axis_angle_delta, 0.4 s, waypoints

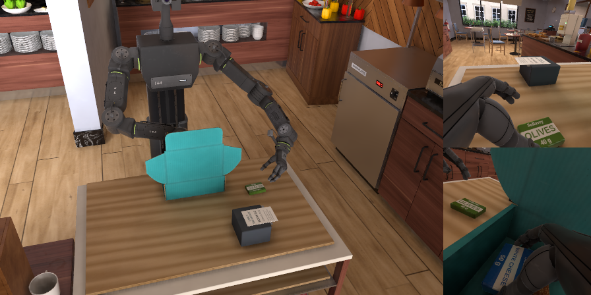R 559 63 50, 3 40 -91, 100 5 6, 71, tips 12 -4 105, 20 80 106, 5 80 105, -8 36 47, -18 35 42. L 662 288 86, 8 -71 -69, -100 -5 -7, 70, tips 13 2 105, 20 -80 106, 6 -80 106, -8 -34 55, -18 -33 50. Base. Camera 1822 -269 1073, -79 25 -56, 28 96 2

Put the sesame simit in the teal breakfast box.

right position: -0.1 0.0 -1.9; rotation: -0.93 -0.35 -0.04 0.8; gripper: 5.6; thumb: 0.2 1.5 0.2; index: 0.0 -1.0 0.1; middle: 0.0 -0.9 -0.1; ring: 0.0 0.0 0.0; little: 0.0 0.0 0.0
left position: 0.0 0.0 0.0; gripper: 7.0; thumb: 0.0 0.0 0.0; middle: 0.0 0.0 0.0; ring: 0.0 0.0 -0.1; little: 0.0 0.0 0.0
base: 0.0 0.0 0.0
